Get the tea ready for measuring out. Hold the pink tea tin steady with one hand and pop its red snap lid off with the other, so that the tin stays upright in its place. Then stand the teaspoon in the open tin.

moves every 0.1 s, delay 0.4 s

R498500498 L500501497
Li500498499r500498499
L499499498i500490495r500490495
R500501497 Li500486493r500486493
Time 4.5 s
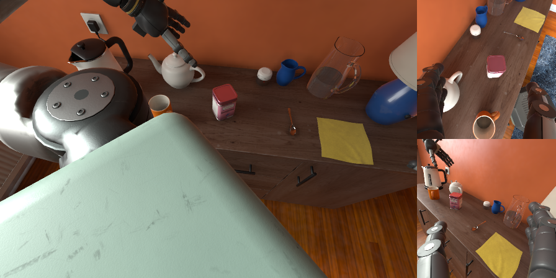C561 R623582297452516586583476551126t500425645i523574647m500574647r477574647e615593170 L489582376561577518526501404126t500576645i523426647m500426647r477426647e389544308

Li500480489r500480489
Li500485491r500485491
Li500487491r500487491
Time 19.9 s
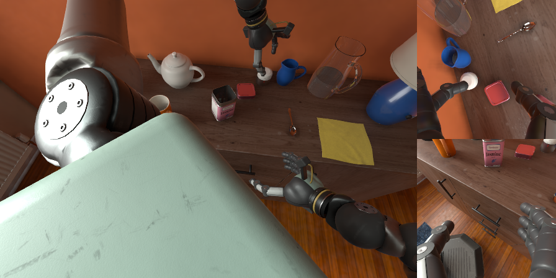C561 R550629300461564566586500551106t500437645i523561647m500561647r477561647e610602181 L557607391545589501447528420063t500548644i523400631m500466635r477400631e452535362

L519502485505516508500t500492496
L519506485505516508500t500494499e550491495
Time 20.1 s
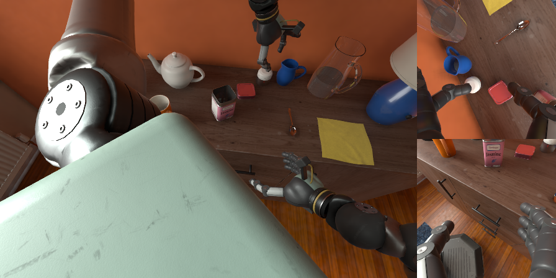C561 R550629300461564566586500551106t500437645i523561647m500561647r477561647e610602181 L561604388540592501437529428052t500541640i523400631m500472631r477400631e459531363

L518510485504516508500t500494501
L517514486504516508500t500497501
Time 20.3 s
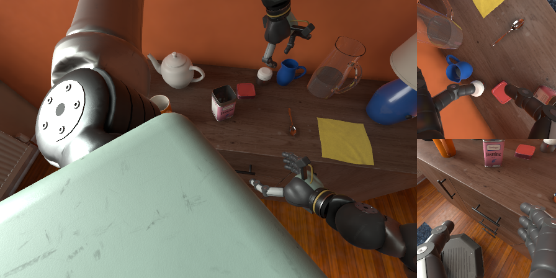C561 R550629300461564566586500551106t500437645i523561647m500561647r477561647e610602182 L565602386535594501427528437040t500535633i523400631m500477631r477400631e466528363

L516519485503516508500t500496499i500499499m500504498r500499499
L516522486503516508500t500499500i500498498m500500499r500498498
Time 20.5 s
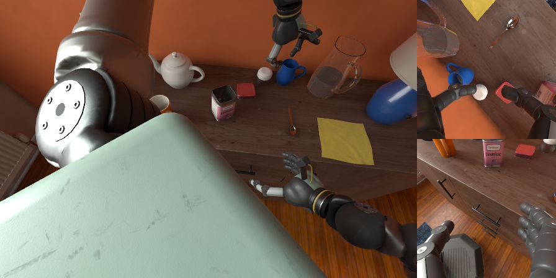C561 R550629300461564566586500551106t500437645i523561647m500561647r477561647e610602182 L569602384530596501419525447033t500530628i523400631m500479631r477400631e474525362

L515526487502517507500
L514530487501517507500t500498499i500498498m500503499r500498498
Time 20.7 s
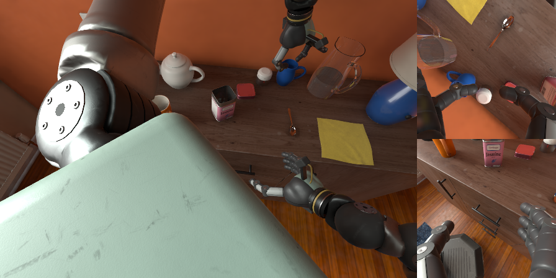C561 R549629300461564566586500551106t500437645i523561647m500561647r477561647e610602182 L573605381524597501412522459029t500527629i523400631m500480631r477400631e482523361

L512534488501516508500t500498500i500496496m500499501r500496496
L510537489501516508500
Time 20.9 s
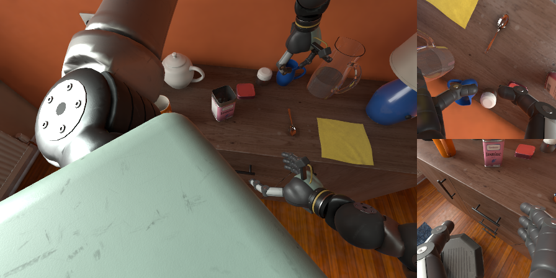C561 R549629300461564566586500551106t500437645i523561647m500561647r477561647e610602182 L576609379518598500406517471027t500525629i523400631m500480630r477400631e490522359

L509540490501515507500i500496496r500496496e547526480
L506537492501510504500
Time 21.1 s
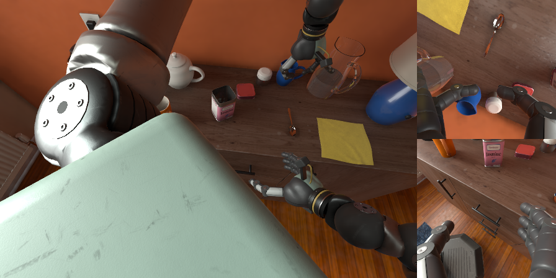C561 R549629300461564566586500551106t500437645i523561647m500561647r477561647e610602182 L580614377512599500402512483026t500524629i523400632m500481630r477400632e498523357

L503532493501505502500
L500528494500501501500e519534493
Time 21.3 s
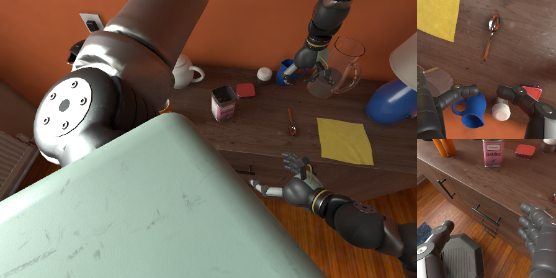C561 R549629300461564566586500551106t500437645i523561647m500561647r477561647e610602182 L583621375507600499400507495024t500523628i523401632m500482629r477401632e507526355

L499525495e517534493
L498520496
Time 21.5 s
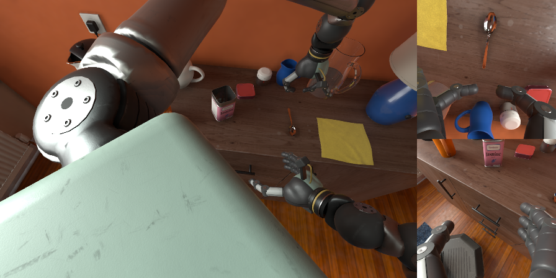C561 R549629300461564566586500551106t500437645i523561647m500561647r477561647e609602182 L585629373501600499400501507025t500523629i523401632m500480630r477401632e514529352

L498514496
L497509496
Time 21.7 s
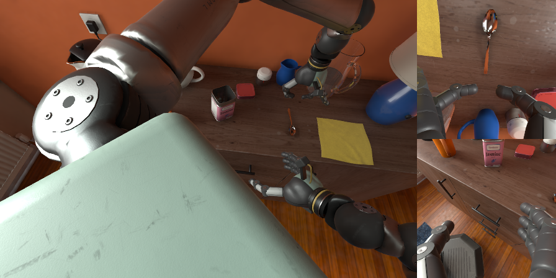C561 R549629300461564566586500551106t500437645i523561647m500561647r477561647e609602182 L586636373499600500401499512025t500523629i523401632m500480631r477401632e518533350

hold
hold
